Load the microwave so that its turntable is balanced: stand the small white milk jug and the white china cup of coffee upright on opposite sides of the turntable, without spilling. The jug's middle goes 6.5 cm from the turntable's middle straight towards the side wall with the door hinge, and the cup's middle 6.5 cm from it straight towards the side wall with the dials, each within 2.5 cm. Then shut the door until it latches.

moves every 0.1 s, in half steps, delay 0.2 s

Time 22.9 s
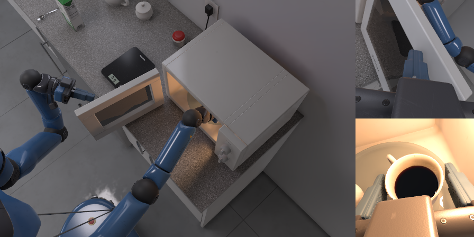C566 R540802399571548552559500419090e455789303 L406764387593531481494463407000e348822375

hold
hold
R477494484
R453490465
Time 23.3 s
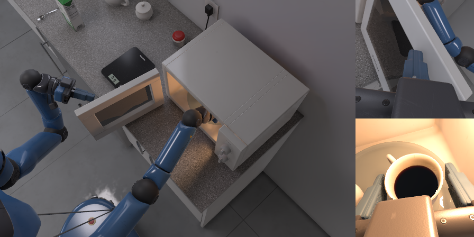C566 R540803399571548552559500419090e455789303 L406764387593531481494463407000e348822375

R436494452
R427496446
R420498442503500503500
R417494439507502506500
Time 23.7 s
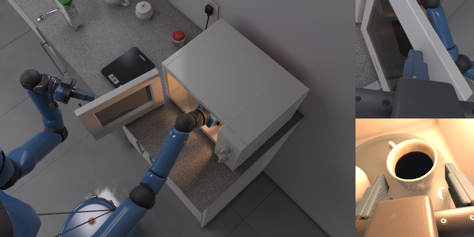C566 R530801391571548552559500419090e448806297 L406764387593531481494463407000e348822375

R421494432505500505500
R428494421503500503500
R442496412501502502500
R459498404499502504500
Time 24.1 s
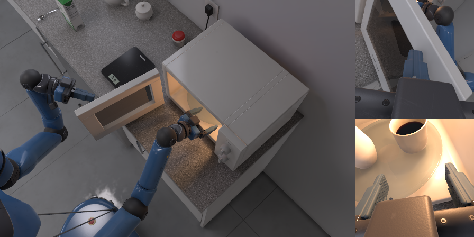C566 R514800379569549554559505420090e441818291 L406764387593531481494463407000e348822375

R481498398497502503500
R499500394498504501500
R517500395
R531502397498502501500
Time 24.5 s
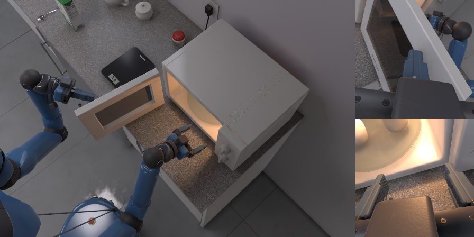C566 R504799355569550553558506419090e436831277 L406764387593531481494463407000e348822375

R544502402496500501500
R555500409496498499500
R564500415496498499500
R571498419497498497500
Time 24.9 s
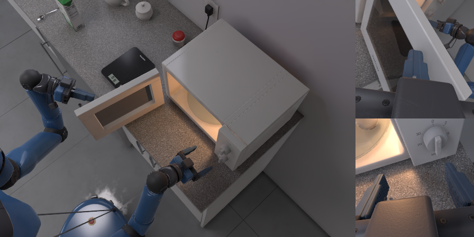C566 R512800333569551552558504419090e441834266 L406764387593531481494463407000e348822375

R577496427
R585496437499500498500
R595496455497500497500
R600496473
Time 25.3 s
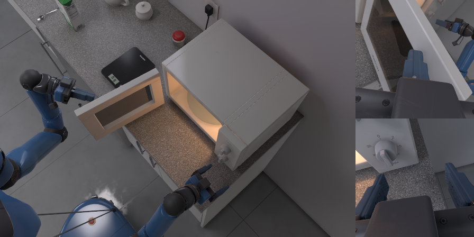C566 R528799316569551552559502419090e450833258 L406764387593531481494463407000e348822375

R602496496499502498500
R601498516501502496500
R596496536
R593496549
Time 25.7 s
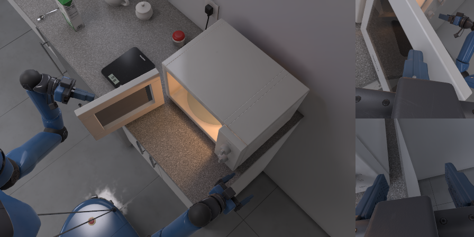C566 R550799311570550551559500419090e461826258 L406764387593531481494463407000e348822375

R586496558502500499500
R577496560
R561494551
R544496538
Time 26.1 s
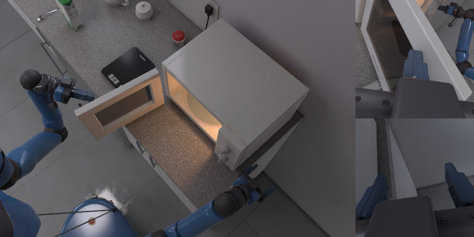C566 R571798322570549551559500419090e472814263 L406764387593531482494463407000e348822375

R521498522501500498500
R504498509
hold
hold
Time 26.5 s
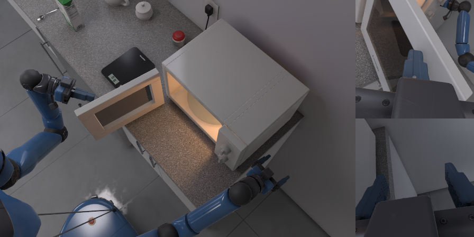C566 R579798328571549551559500419090e475808266 L406764387593531481494463407000e348822375

hold
hold
L510500484500502500500
L521500466502504501500
